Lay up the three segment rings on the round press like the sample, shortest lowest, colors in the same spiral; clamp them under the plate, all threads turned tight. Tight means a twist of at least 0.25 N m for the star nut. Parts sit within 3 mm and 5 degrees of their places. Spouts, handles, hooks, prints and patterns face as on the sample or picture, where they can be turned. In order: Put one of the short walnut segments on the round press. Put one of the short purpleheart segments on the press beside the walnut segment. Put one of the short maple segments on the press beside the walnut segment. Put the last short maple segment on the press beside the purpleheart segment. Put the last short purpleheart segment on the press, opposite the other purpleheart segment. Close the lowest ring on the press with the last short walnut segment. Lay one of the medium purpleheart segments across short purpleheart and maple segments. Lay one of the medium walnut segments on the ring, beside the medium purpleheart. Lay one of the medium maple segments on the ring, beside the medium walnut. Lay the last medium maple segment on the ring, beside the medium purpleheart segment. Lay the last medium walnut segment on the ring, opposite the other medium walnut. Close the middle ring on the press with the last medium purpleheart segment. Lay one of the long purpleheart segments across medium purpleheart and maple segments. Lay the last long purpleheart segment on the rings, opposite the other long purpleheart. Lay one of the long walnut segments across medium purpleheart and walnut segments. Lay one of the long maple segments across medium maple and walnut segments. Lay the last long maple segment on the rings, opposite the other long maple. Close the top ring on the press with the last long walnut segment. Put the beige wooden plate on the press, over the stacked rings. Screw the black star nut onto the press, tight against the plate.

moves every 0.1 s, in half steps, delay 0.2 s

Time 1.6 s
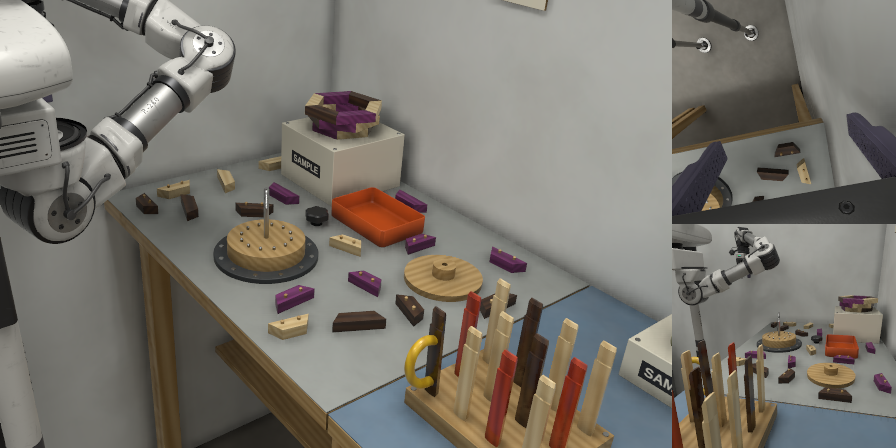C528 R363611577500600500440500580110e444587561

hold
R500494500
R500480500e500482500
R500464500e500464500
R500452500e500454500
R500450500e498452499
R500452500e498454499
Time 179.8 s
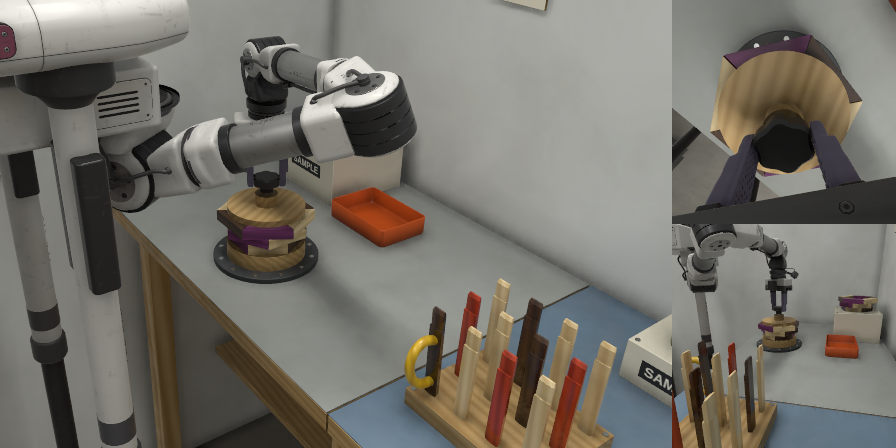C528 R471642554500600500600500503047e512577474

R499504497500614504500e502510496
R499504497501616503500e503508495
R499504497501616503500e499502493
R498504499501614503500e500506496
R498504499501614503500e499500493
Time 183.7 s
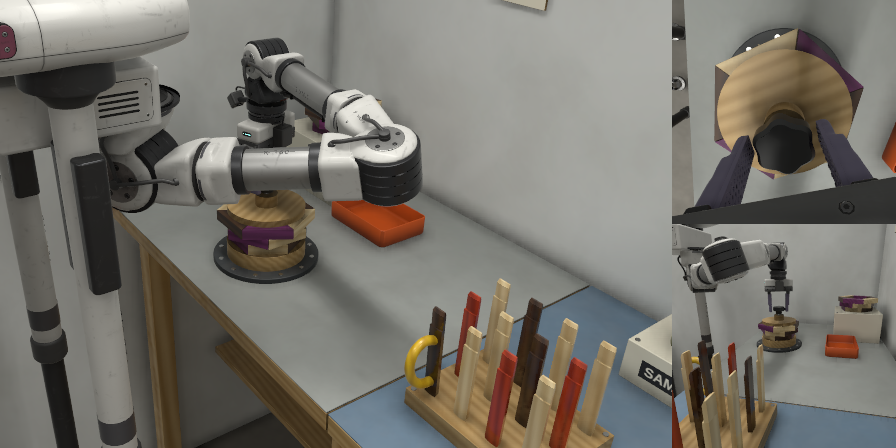C528 R471642554500600499543500590058e518596478

R500500500500386500500e499498497
R500500500500388500500e499498497
R500500500500388500500e500502500
R499500502500386500500e500498500
R500500500501386498500
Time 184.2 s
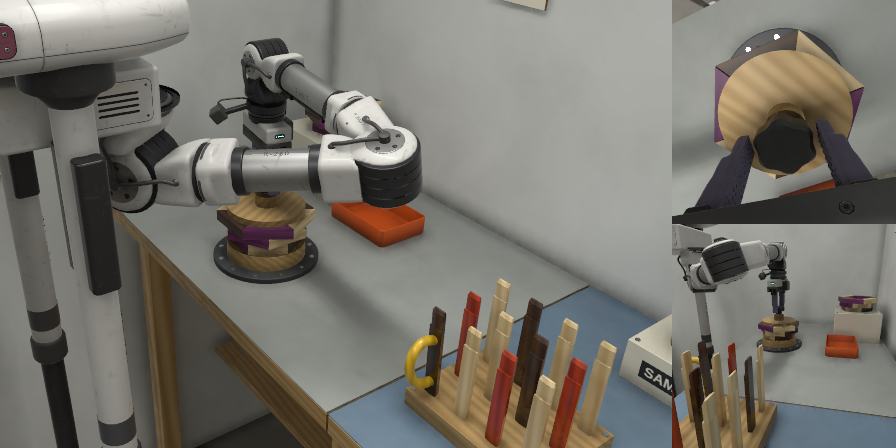C528 R471642553500600500444500583058e518597478

R500500500501388498500e501504498
R500500500500390500500e500502500
R500500500500424500500
R500500500500468500500
R500500500
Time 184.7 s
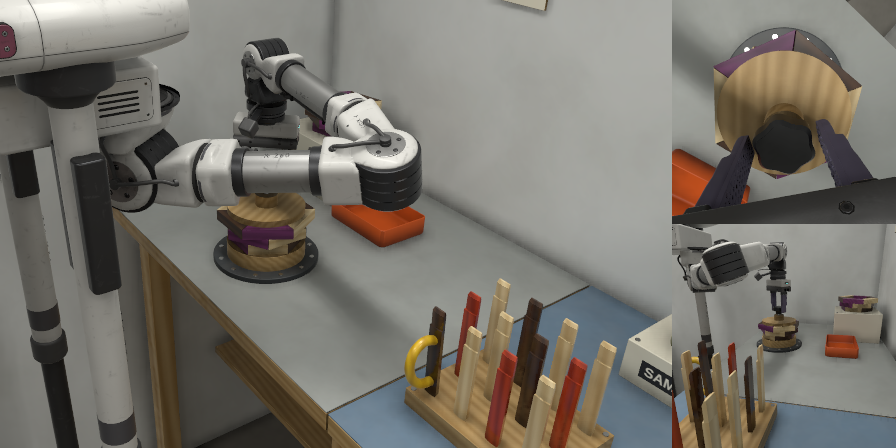C528 R471642554500600501400500497058e518598478

R500500500500500500460
R500500500500500500460
R500500500500500500460
hold
hold
R500500500500500500490
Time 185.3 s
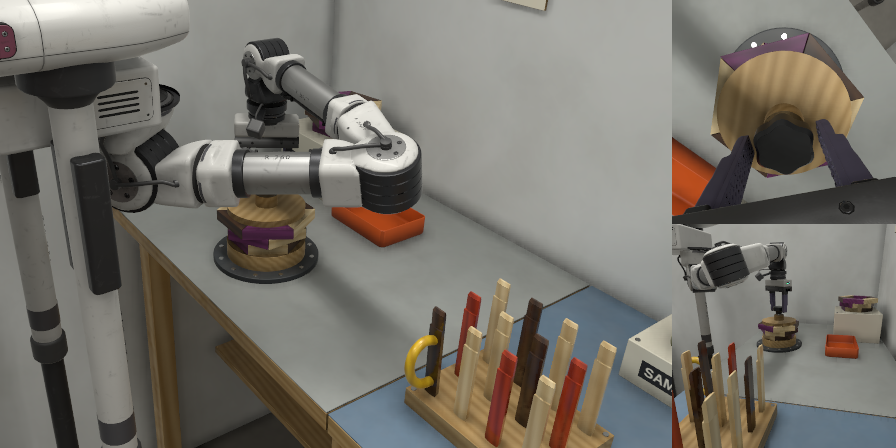C528 R471642554500600501400500491052e518599478

R500500500500504500490
R500500500500538500490
R500500500500582500500e494462490
R500500500500606500500
R500500500500612500500
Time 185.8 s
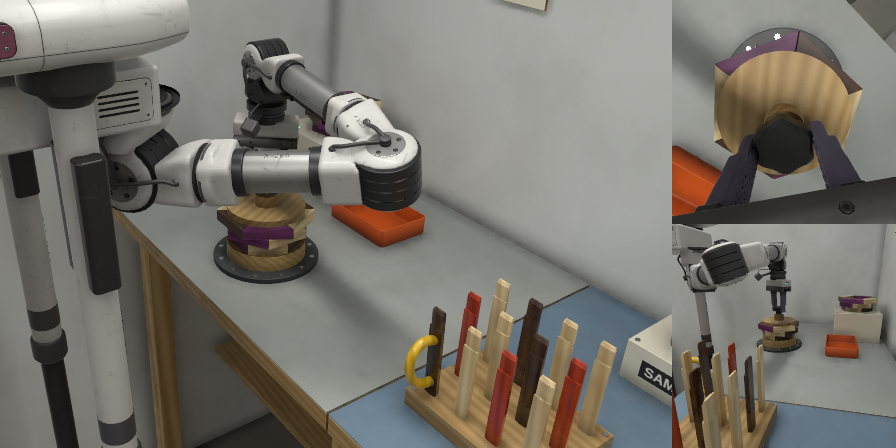C528 R471642554500600501400500510047e518598478

R500500500499614502500
R500500500499614502500
R501500498500614500500e483446489
R501500498500614500500
R501500498500614500500e486462493
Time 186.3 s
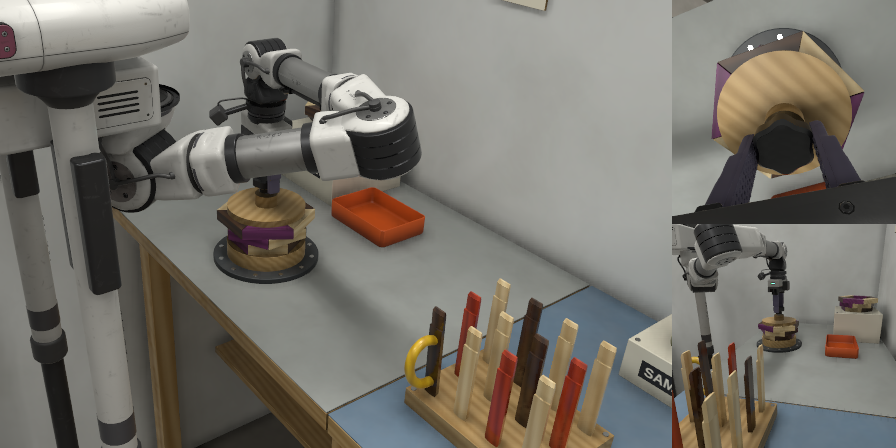C528 R471642554501600500457500590047e515586476

R501500498500614500500e495486497
R501500498500614500500e504508502
R501500498502614501500e500502496
R501500498502614501500e502508496
R501500498500614500500e499498497
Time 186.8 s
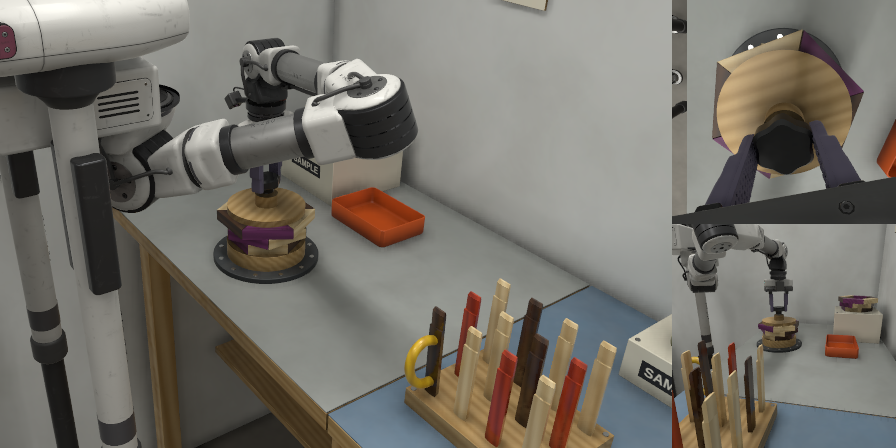C528 R471642554501600499556500583047e513578475

R501500498500614500500e501504498
R501500498500614500500e497494496
R501500498500614500500e502504496
R499500497500614500500e500498496
R499500497499614502500e502504496
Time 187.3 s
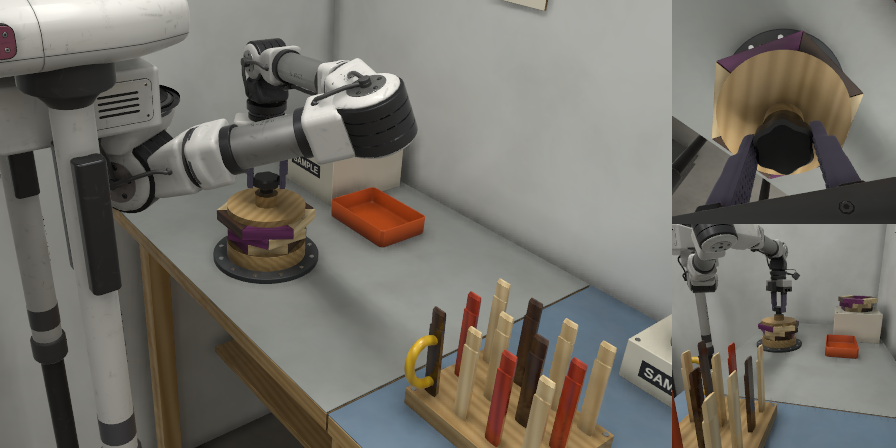C528 R471642554500600499600500493047e513578474

R499500497502614501500e497496494
R499500497502614501500e500506496
R499500497501614503500e497498494
R498500499501614503500e502506496
R498500499501614503500e498500495
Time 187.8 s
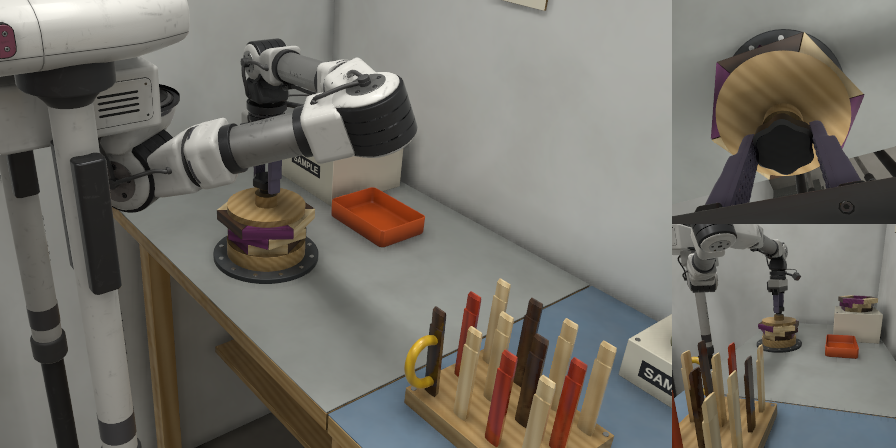C528 R471643554500600500544500410047e512577474

R498500499502614501500e497494494
R500500500502612501500e498498495
R500500500502576501500
R500500500502532501500
hold
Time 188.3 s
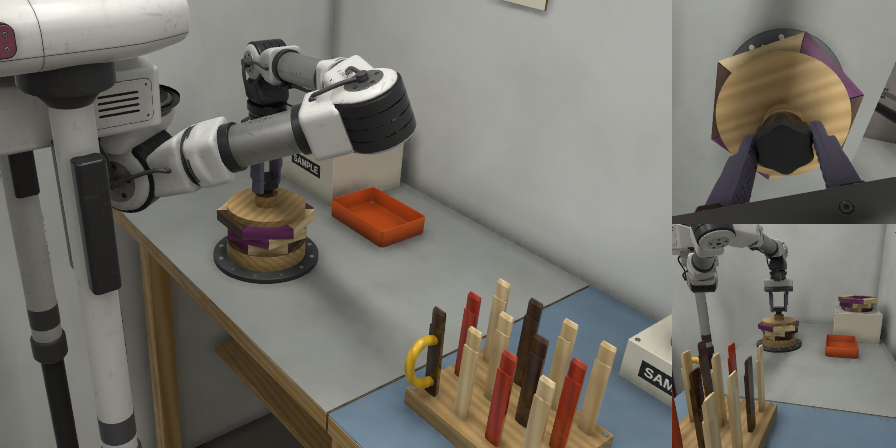C528 R471643554500600500447500415047e512576474

hold
R500500500500500500511
hold
hold
hold
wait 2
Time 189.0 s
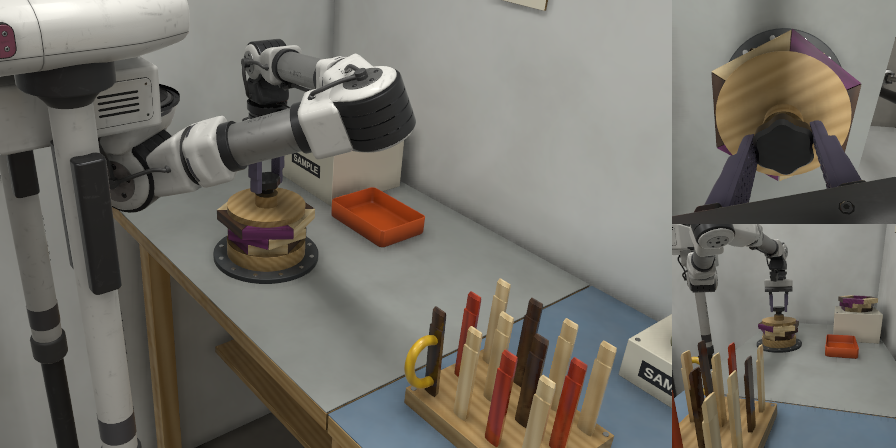C528 R471643554499600500442500419055e512575474

R500500500502496501500
R500500500502462501500
R500500500500420500500e515540506
R500500500501394498500
R500500500501386498500e518554509
R500500500501386498500
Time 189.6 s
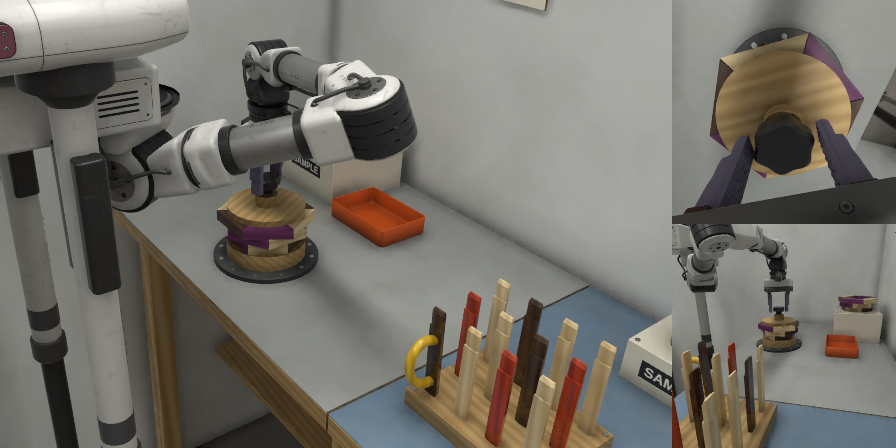C528 R471643554499600500467500406058e513580474

R498500499500386500500
R500500500500386500500e512548511
R500502500501386498500
R500502500501388498500e510546512
R500500500501388498500e503518506
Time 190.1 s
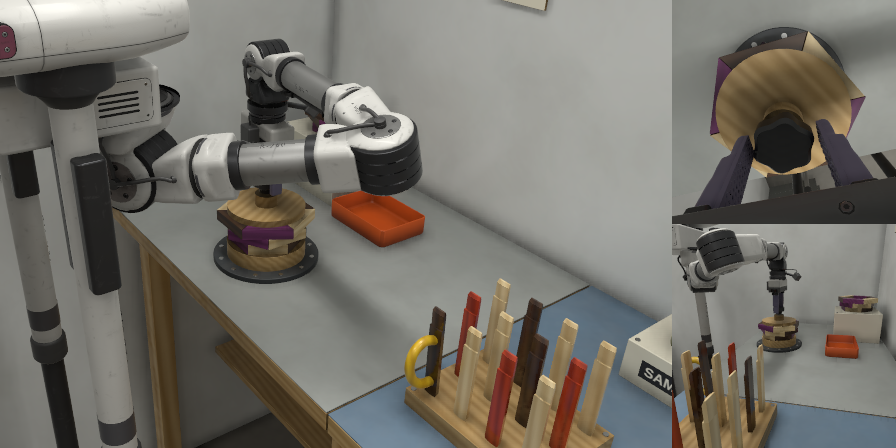C528 R471642554499600500565501424058e517593476

R500500500500386500500e501504503
R501500498500386500500e499500502
R500500500500386500500e500496500
R500500500501386498500
R500500500501386498500e499492497
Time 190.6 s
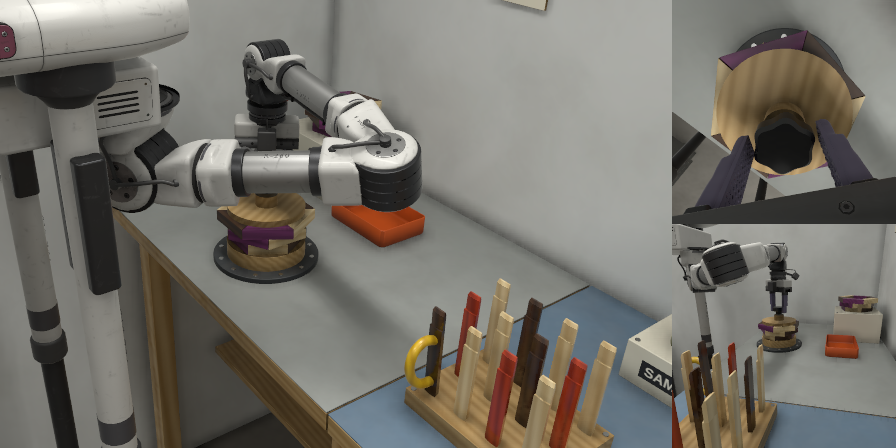C528 R471643553499600500598501518058e518598478

R500500500500386500500
R500500500500386500500e499492497
R500500500500386500500e500498500
R500500500500386500500e500496500
R500500500500386500500e500498500
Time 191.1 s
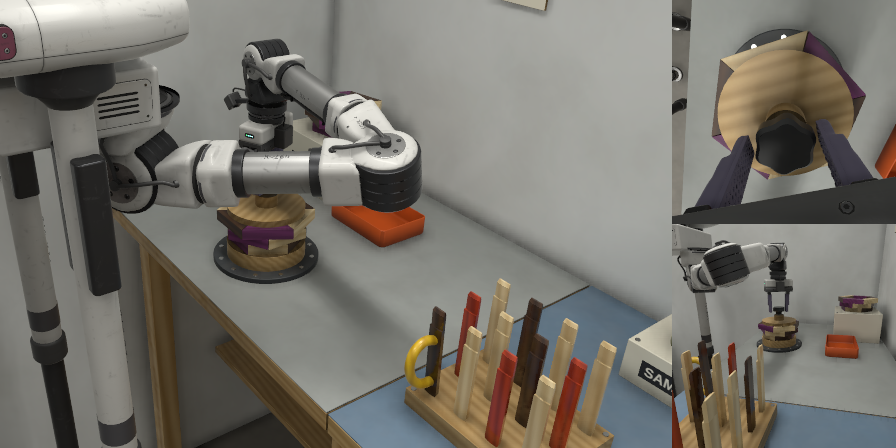C528 R471643554499600500534501594058e518598478

R500500500500386500500e502506501
R500500500500386500500e500494496
R500500500502386501500
R500500500501388498500e502508501
R500500500501386498500e500498500
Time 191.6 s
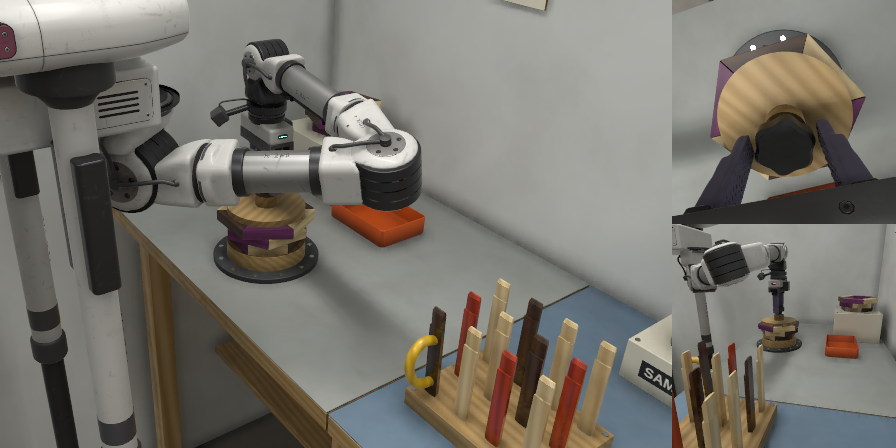C528 R471643554499600500436500577058e518598478

R500500500500390500500
R500500500500424500500
R499500502500468500500
R500500500
R500500500500500500460
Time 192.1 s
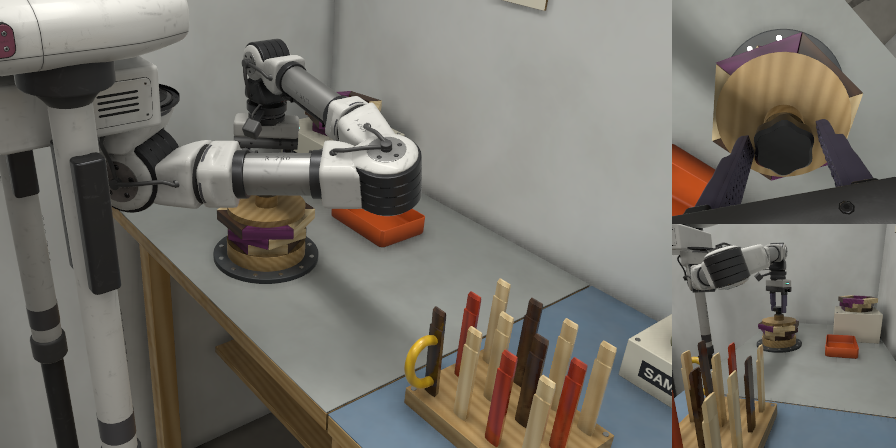C528 R471643554499600500400500494058e518601479

R501500498500500500460
R500500500500500500460
R500500500
hold
R500500500500500500490
R500500500500504500490
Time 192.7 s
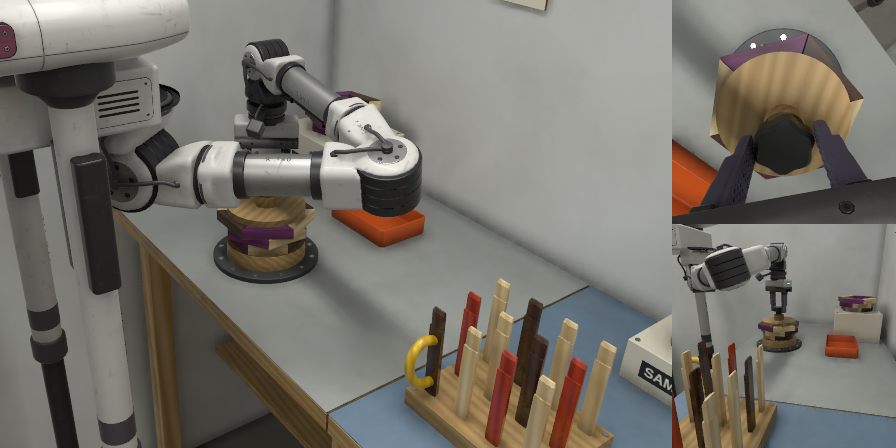C528 R471643554500600500400500491047e518601479

R500500500500538500490
R500500500500582500500e494462490
R500500500500606500500
R500500500500612500500
R500500500499614502500
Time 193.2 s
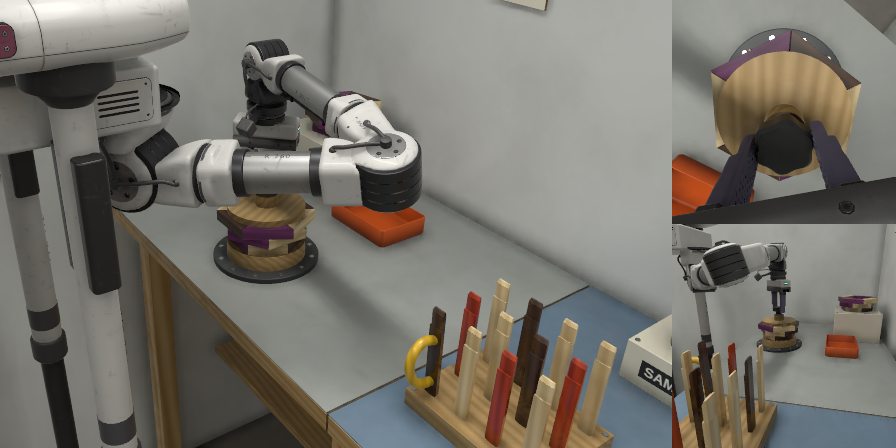C528 R471643554500600500402500520046e518597478

R500500500499614502500
R500500500499614502500
R501500498499614502500e481444488
R501500498499614502500
R501500498499614502500e489474494
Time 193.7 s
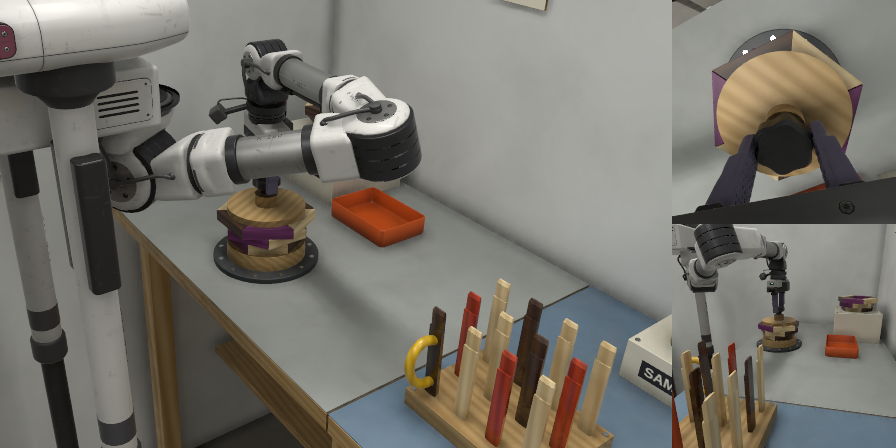C528 R471643554500600500467500594046e515585475

R501500498499614502500e495490497
R501500498499614502500e500504500
R501500498499614502500e497498501
R501500498499614502500e502506501
R501500498499614502500e500502500
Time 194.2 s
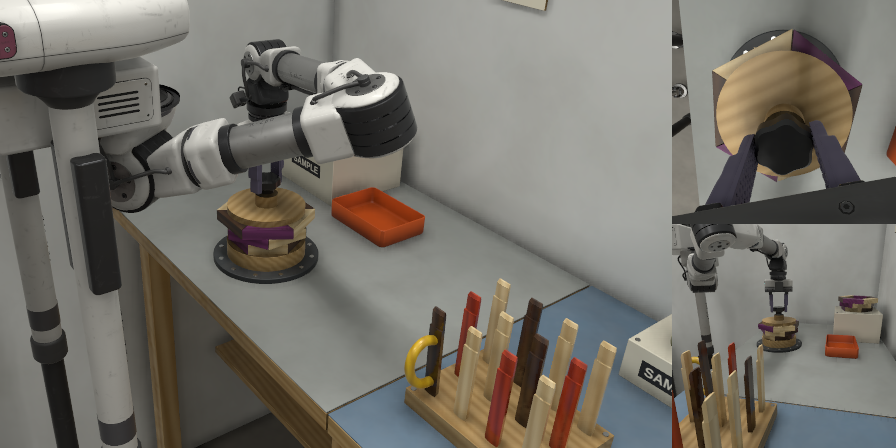C528 R471643554500600500565500576046e512578474

R499500497499614502500e501506498
R499500497499614502500e500500496
R499500497498614504500e505514498
R499500497500614504500e500504496
R499500497501614503500e502508496
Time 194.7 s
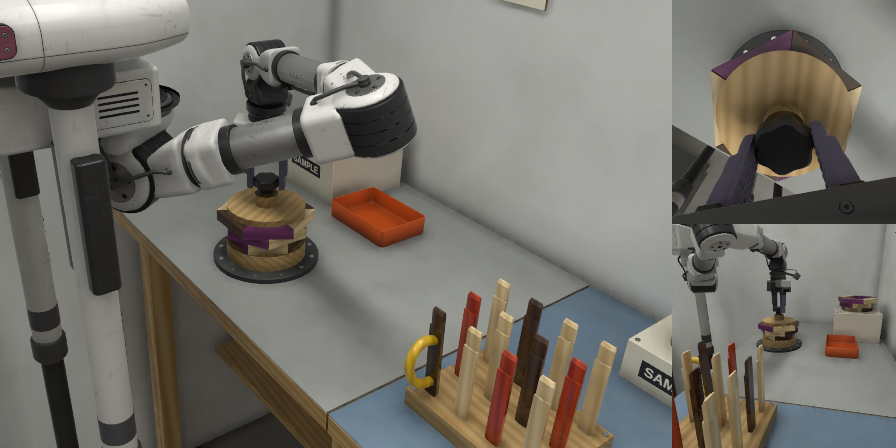C528 R471643554500600500598500482046e512577474

R499500497501614503500e498500495
R498500499501614503500e503508495
R498500499501614503500e499500493
R498500499501614503500e502508496
R498500499502614501500e497494494
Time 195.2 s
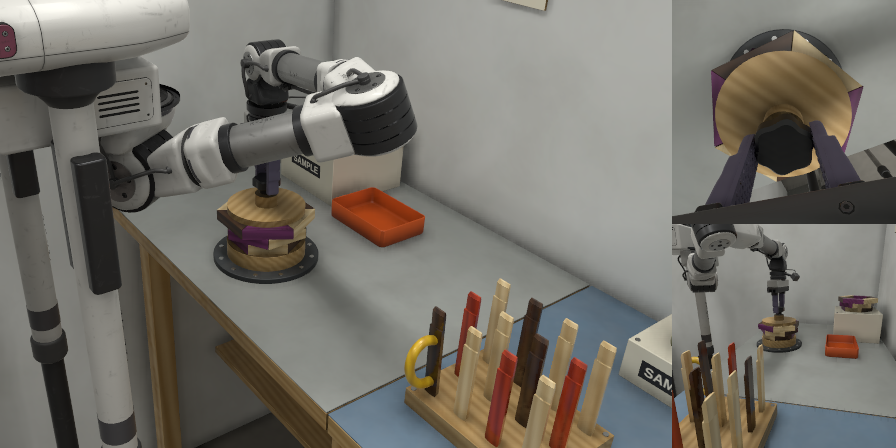C528 R471643554500600500534500406046e512577474

R498500499502610501500
R498500499502576501500
R500500500502532501500
hold
hold
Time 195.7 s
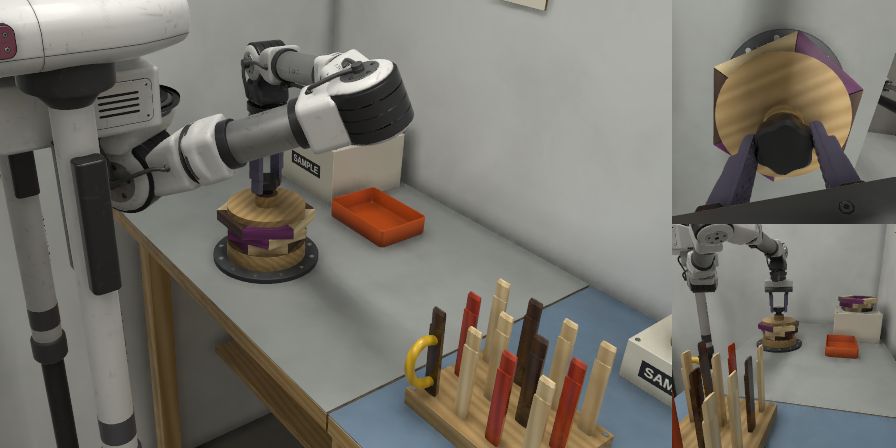C528 R471643554500600500444500417046e510573474

R498500499502500501511
hold
hold
hold
hold
R502500501
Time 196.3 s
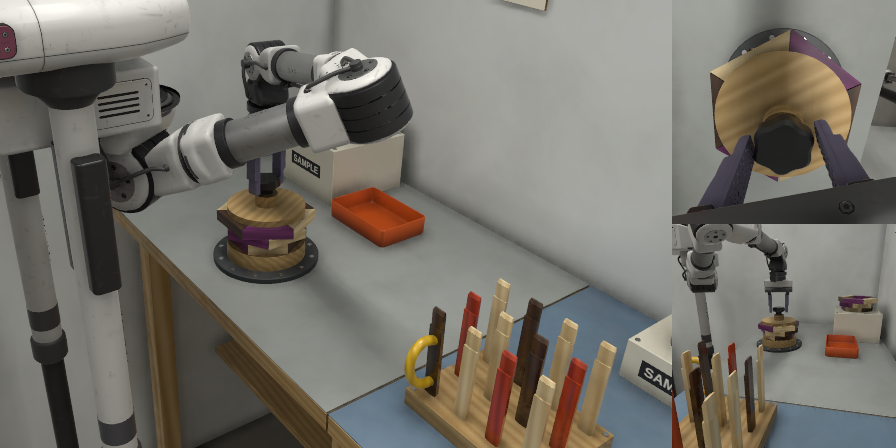C528 R471643554499600500442500419057e510573473

R502500501500482500500
R500500500500440500500
R500500500500404500500e520546506
R500500500500388500500
R500500500501386498500e520556510
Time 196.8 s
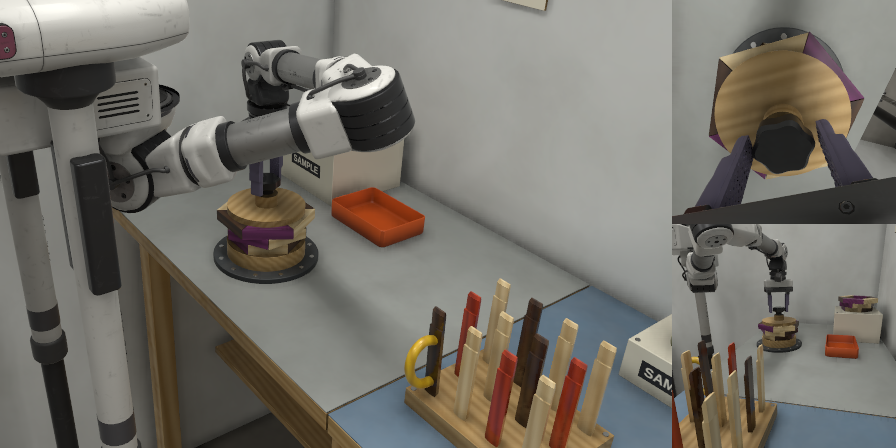C528 R471643554499600500467500406057e511575473

R500500500501386498500
R500500500500386500500
R500500500500386500500
R500500500500388500500e511546513
R500502500500388500500
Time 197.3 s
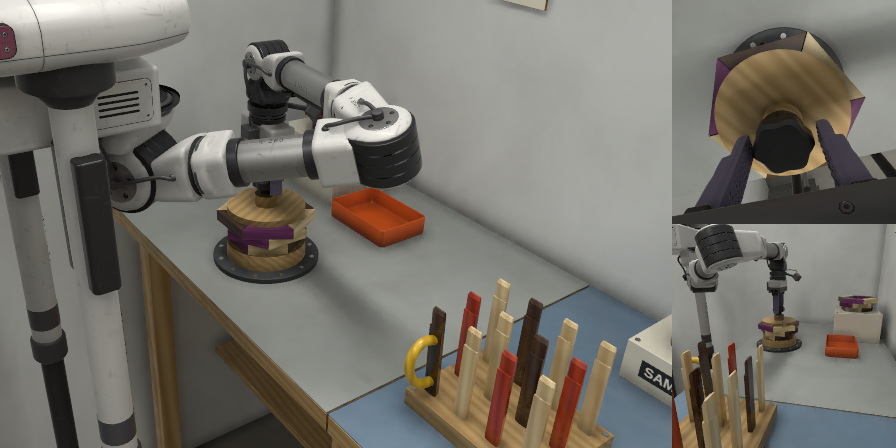C528 R471643554499600500565501424057e516589475

R500502500500386500500
R500500500501386498500e502508505
R500500500501386498500
R500500500500386500500e498488499
R500500500500386500500
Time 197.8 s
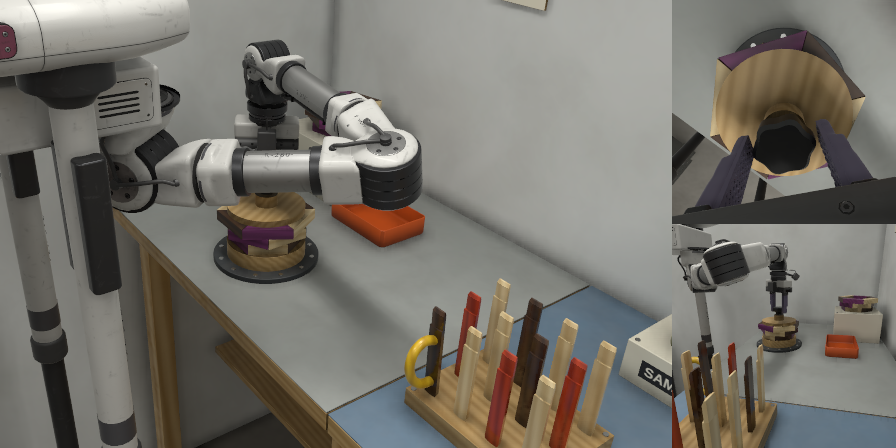C528 R471643554500600499598500517057e518598478

R501498498500386500500e498494499
R500500500500386500500e499494497
R500500500500386500500
R500500500500386500500e500500500
R500500500500386500500e500500500
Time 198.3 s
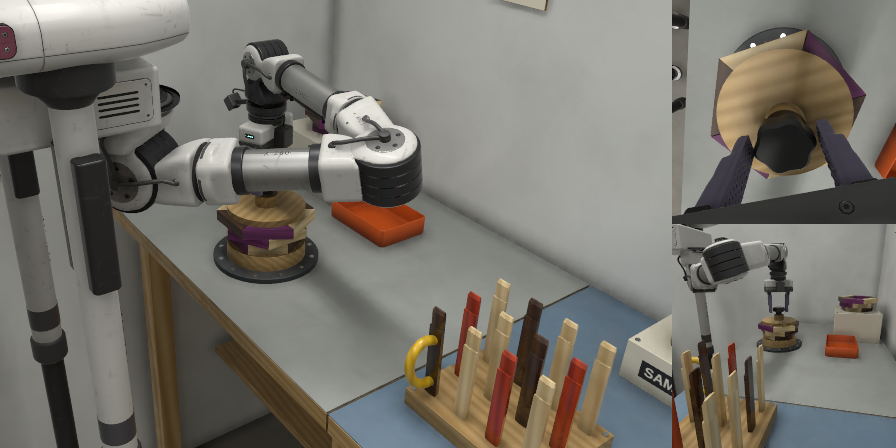C528 R471643553500600499534501594057e518597478

R500500500500388500500e499494497
R500500500500386500500e499498497
R500500500500386500500
R500500500500386500500e501504498
R500500500500386500500e500502500
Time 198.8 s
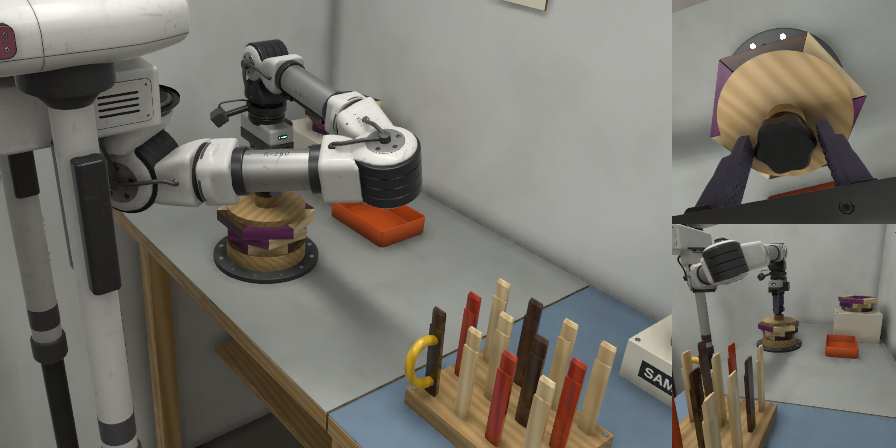C528 R471643553500600500436500577057e518597478

R500500500500386500500
R499502502500404500500
R500502500500446500500
R500500500
hold
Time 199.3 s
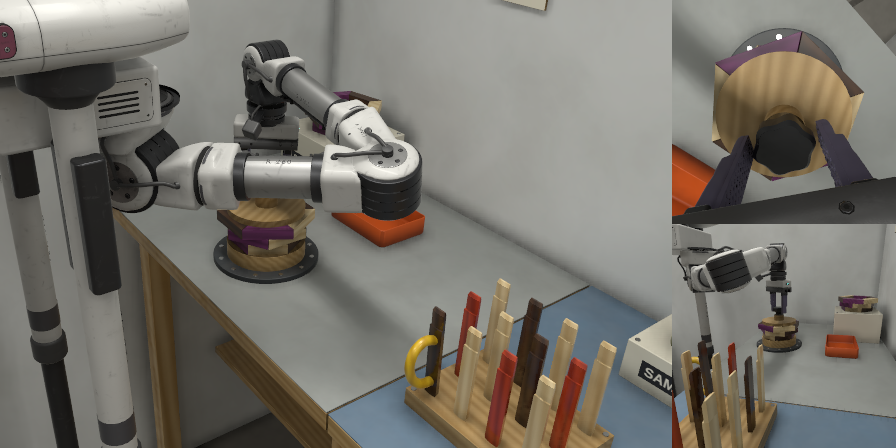C528 R471643554500600500400500494057e519602479

R500500500500500500460
R500500500500500500460
R500500500500500500460
hold
R500500500500500500490
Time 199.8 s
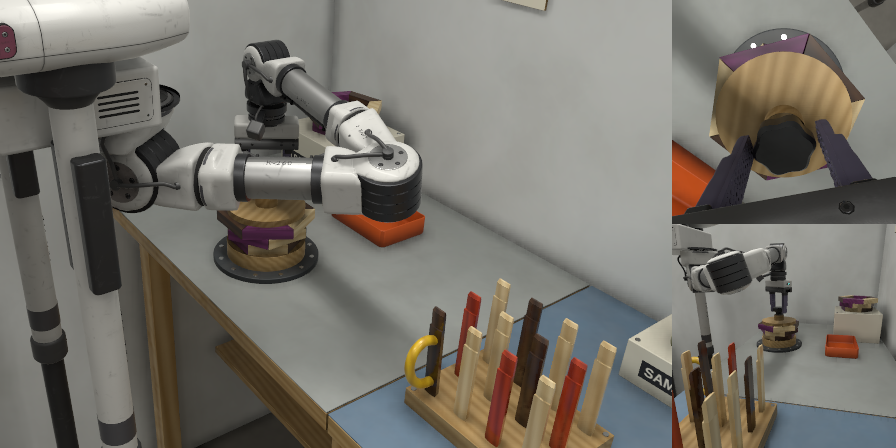C528 R471643554500600500400500491049e519603479

R500500500500502500490
R500500500500518500490
R500500500500560500500
R500500500500596500500
R500500500500612500500e492452489
R500500500500614500500
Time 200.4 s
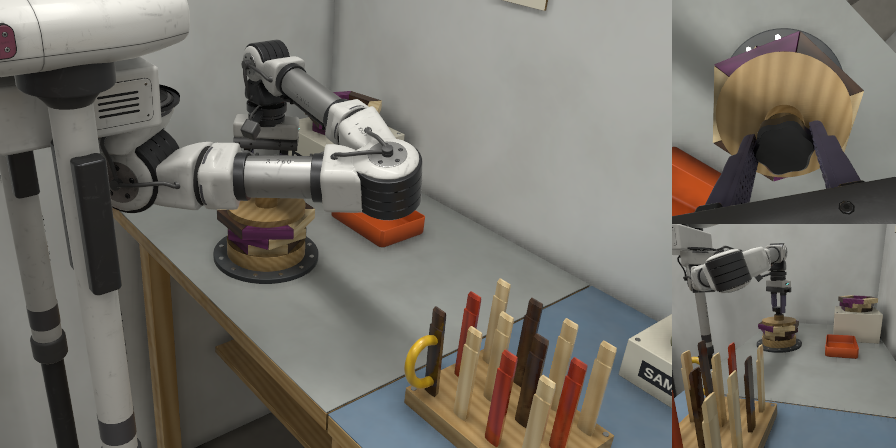C528 R471643554500600500400500510046e518601479

R500500500500614500500
R500500500500614500500
R501500498500614500500
R501500498500614500500e483444489
R501500498500614500500
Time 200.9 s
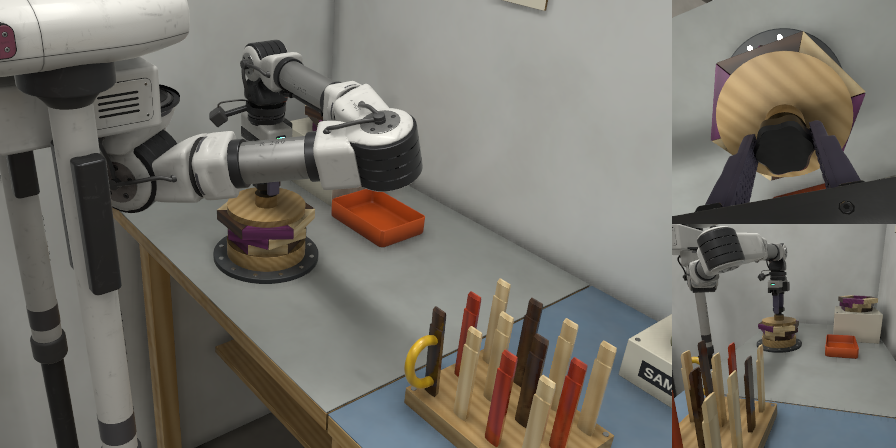C528 R471643554500600500457500590046e516589476

R501500498500614500500e485458494
R501500498499614502500e495488497
R501500498499614502500e497496496
R501500498499614502500e501506498
R501500498499614502500e499500497
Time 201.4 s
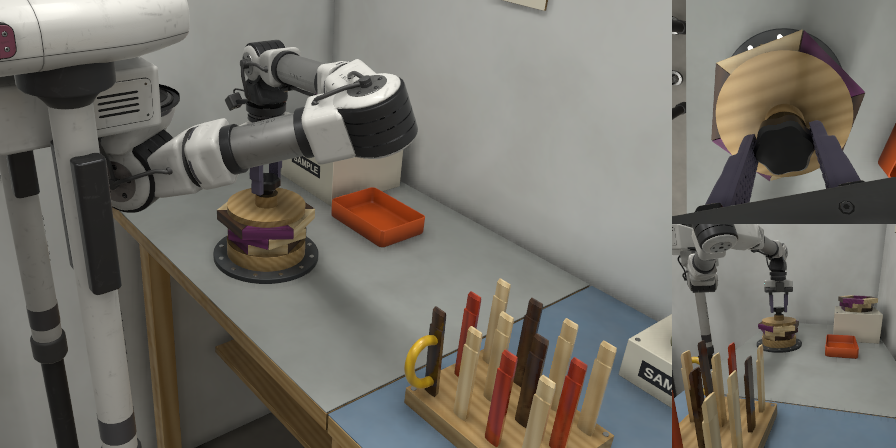C528 R471643554500600499557500582046e513578475

R501500498499614502500e503506499
R499500497499614502500e499500497
R499500497499614502500e502506496
R499500497499614502500e499498493
R499500497499614502500e502506496
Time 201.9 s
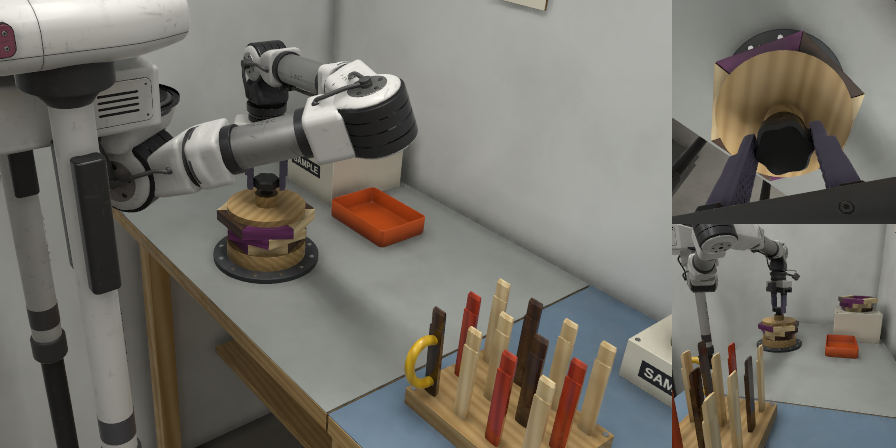C528 R471643554500600499600500492046e513578475

R499500497499614502500e500502496
R499500497501614503500e500506496
R499500497501614503500e497498492
R498500499501614503500e501508498
R498500499502614501500
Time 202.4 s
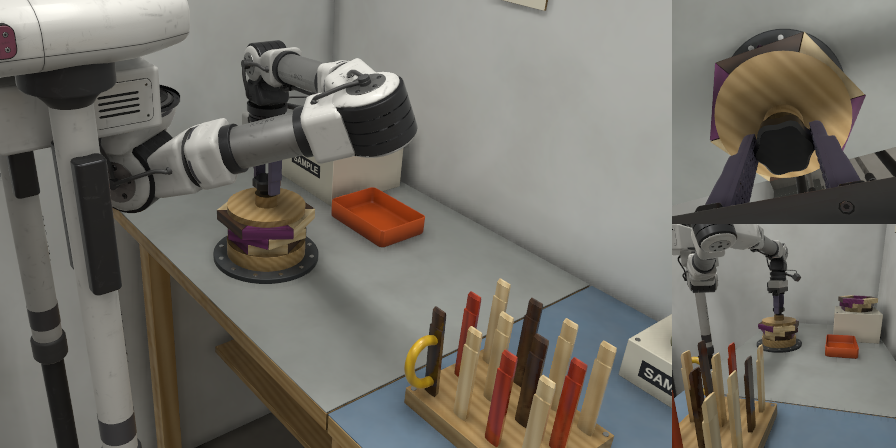C528 R471643554500600500544500410046e512578474

R498500499502614501500e495490493
R498500499502596501500e501504494
R498500499502554501500
hold
hold
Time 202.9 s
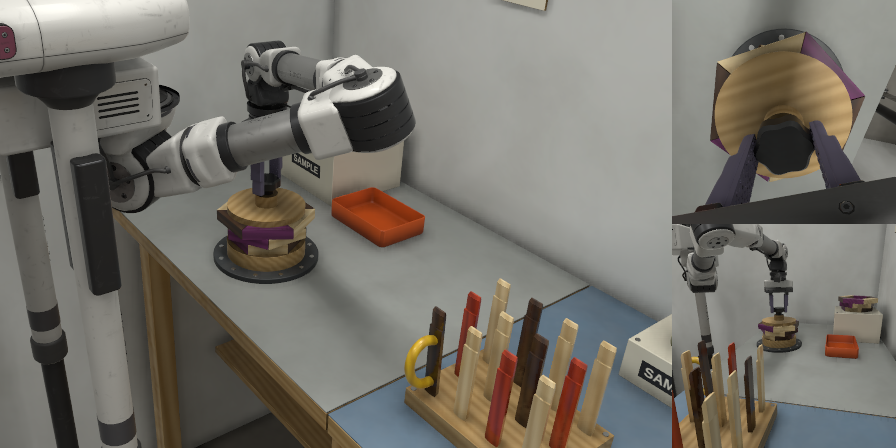C528 R471643554500600500448500415046e512576474

R500498500502498501511
hold
hold
hold
R498500499500498500500
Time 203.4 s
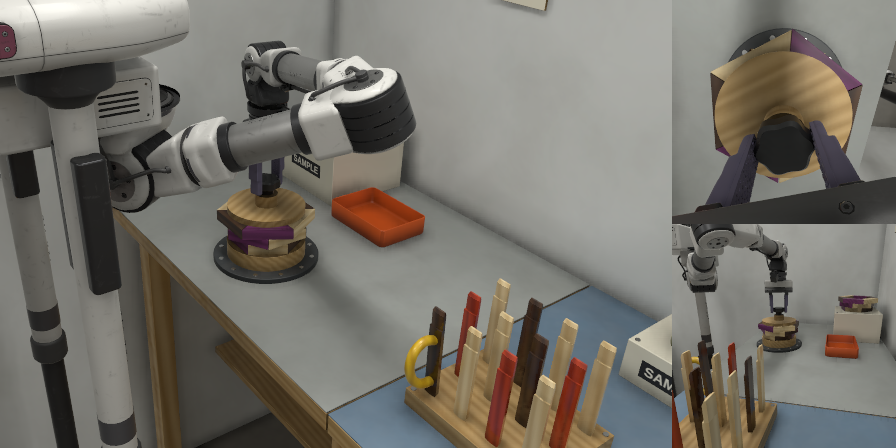C528 R471643554499600500442500419050e512576474

R500502500500464500500
R500500500500420500500e516542504
R500500500500396500500
R500500500500390500500
R500500500501390498500
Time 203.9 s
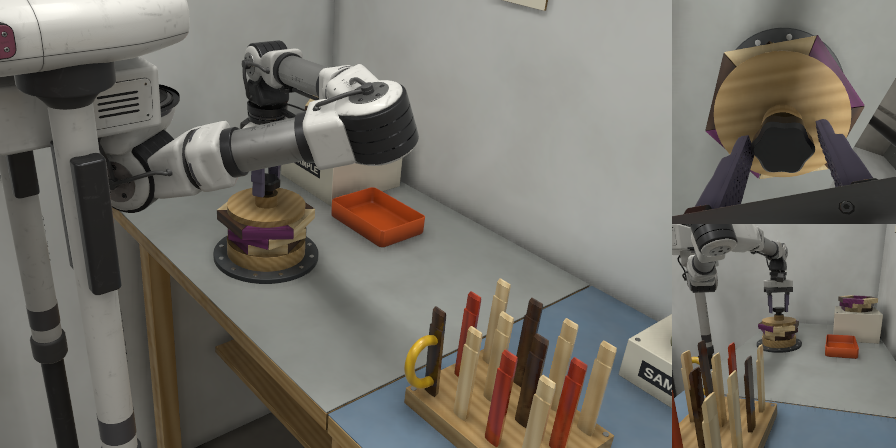C528 R471643553499600500476500403057e513580474

R500500500500390500500e514550512
R500502500500390500500
R502502501502390501500
R500500500500390500500
R500500500500388500500
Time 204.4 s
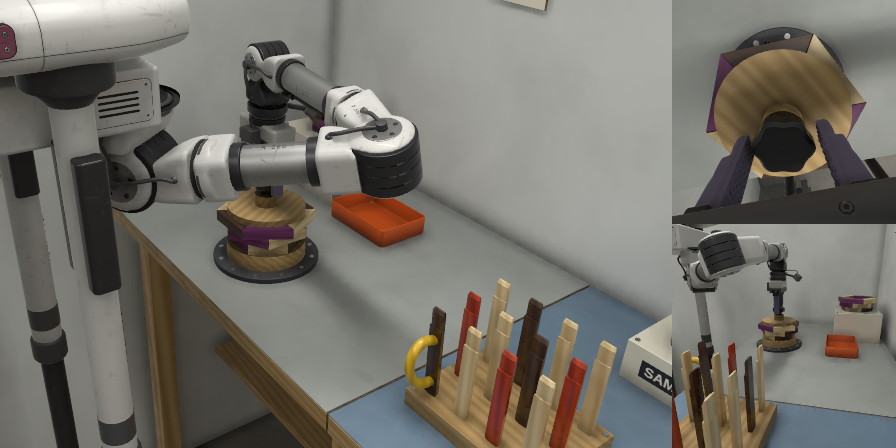C528 R471643554499600500570500428057e517593477

R500500500500388500500e502508505
R500500500500390500500
R500500500501390498500e499488497
R500500500502390501500
R500500500500390500500e500498500
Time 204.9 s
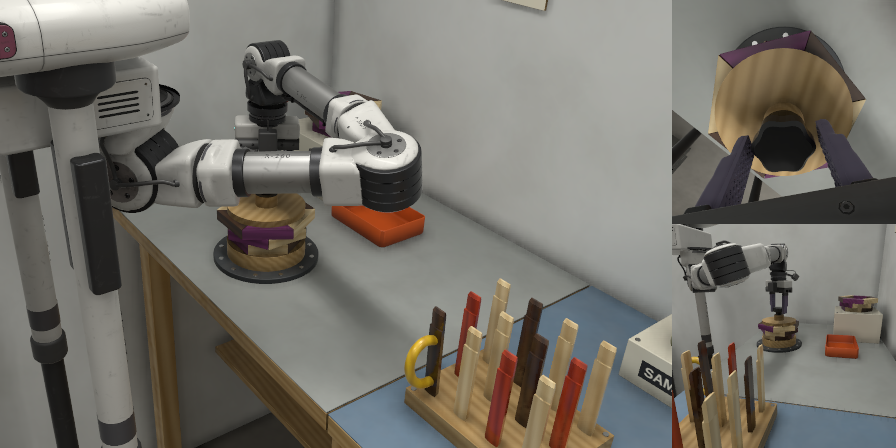C528 R471643554499600499598501521057e518599479

R502500501500390500500e498490499
R502500501500388500500
R500500500500388500500e500494496
R500500500500390500500
R500500500500390500500e500500500
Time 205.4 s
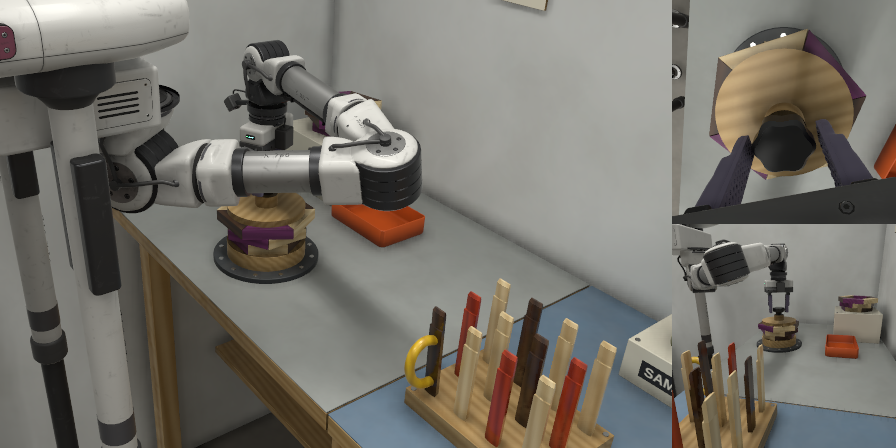C528 R471643554500600499533501594057e518598478

R499500502500390500500e501498498
R500500500500390500500
R500500500500388500500e501502498
R500500500500388500500e500496496
R500500500501390498500
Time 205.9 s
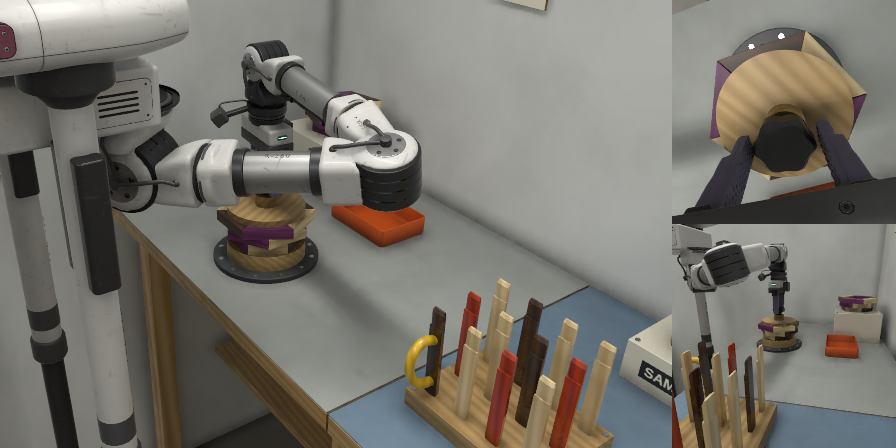C528 R471643554500600500438500578057e518599479

R500500500500392500500e499496497
R502500501500426500500
R500500500500470500500
Re500494496
R500500500500500500460
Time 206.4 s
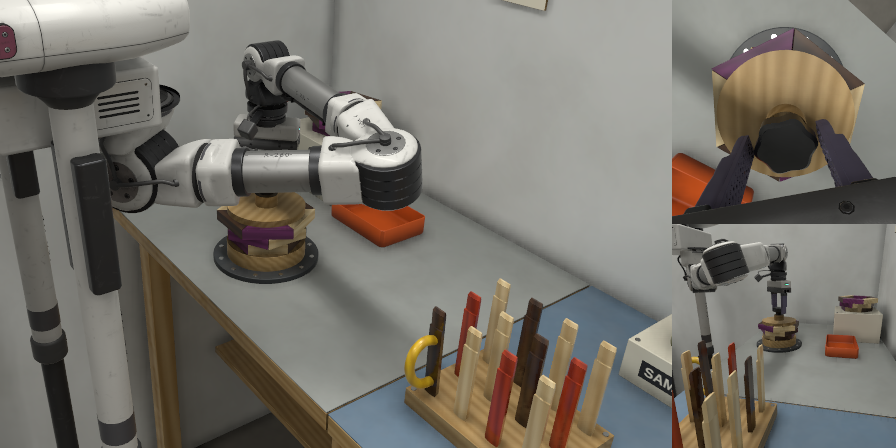C528 R471643554500600500400500506057e518598478

R500500500500500500460
R500500500500500500460
R500500500500500500460
R502500501500504500490
R502500501500536500490
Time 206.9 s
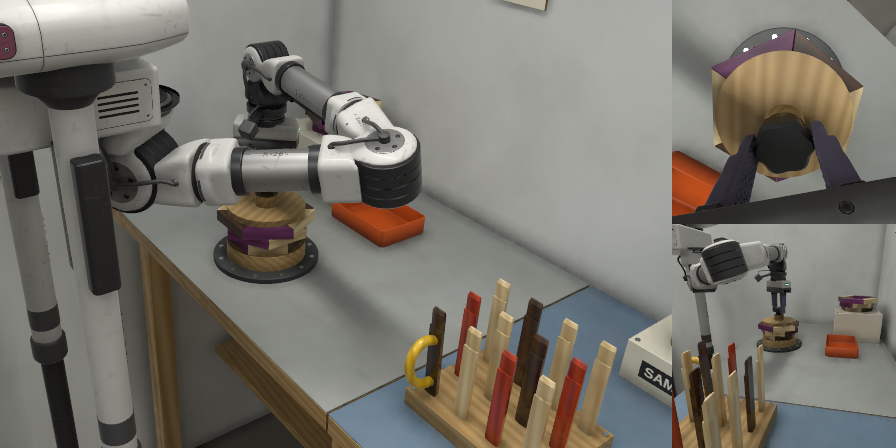C528 R471643554500600500400500506047e518597478

R502500501500578500490
R502500501500604500500
R503500499500612500500
R503500499500612500500
R503500499500612500500
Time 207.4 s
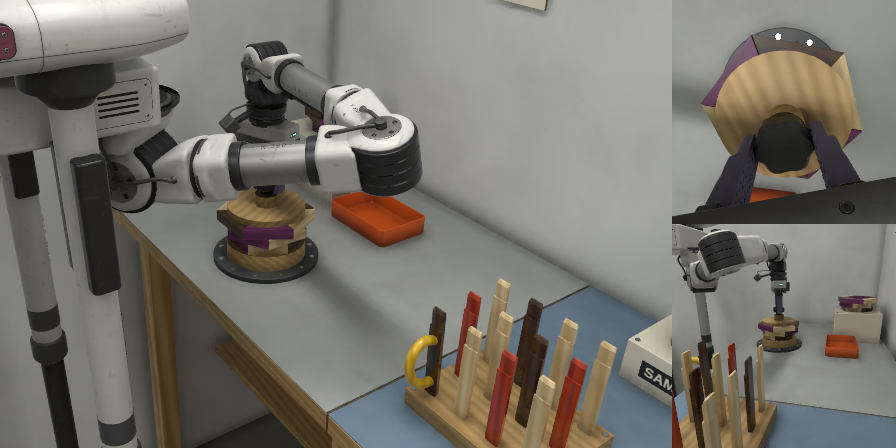C528 R471643554500600500419500558046e517592477

R502500501500612500500
R502500501500612500500e483446494
R502500501500612500500e487460495
R502500501499612502500e495484497
R502500501499612502500e498496499
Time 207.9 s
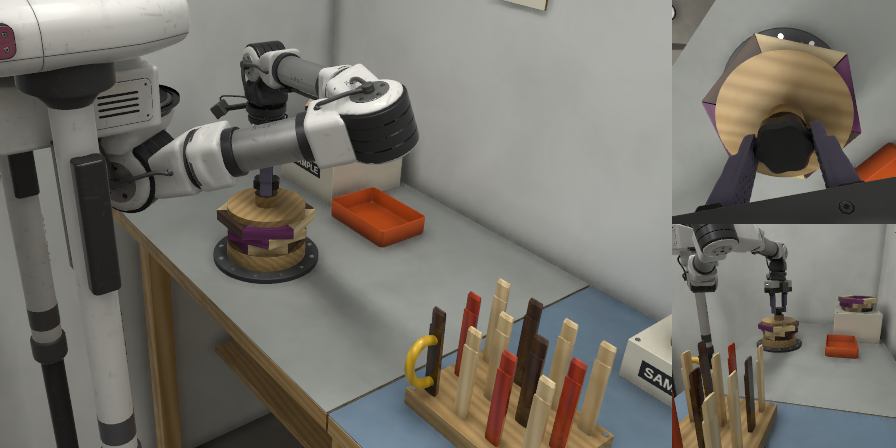C528 R471643554500600500506500600046e513580475

R502500501500612500500e501500498
R502500501500612500500e501502498
R502500501499610502500e502506501
R502500501499610502500e501502498
R502500501499610502500e501504498
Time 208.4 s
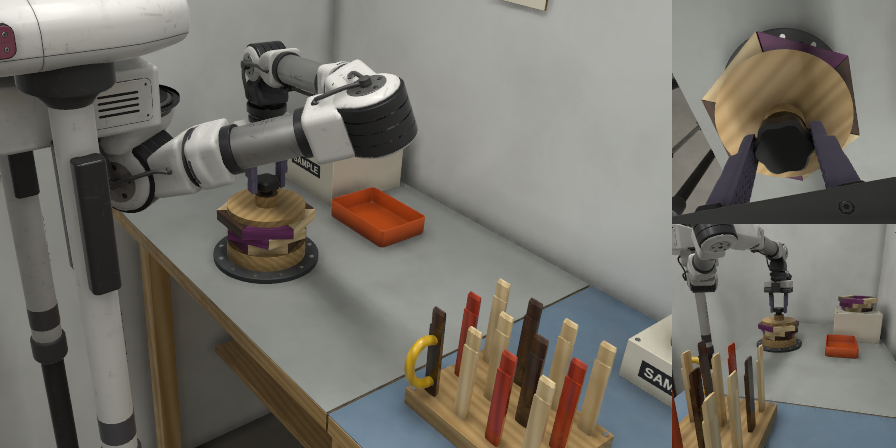C528 R471644554500600499588500547046e513578475

R502500501499612502500e501504498
R502500501499612502500e502506501
R502500501499610502500e497492496
R502500501501610503500e498500495
R502500501502612501500e497496494
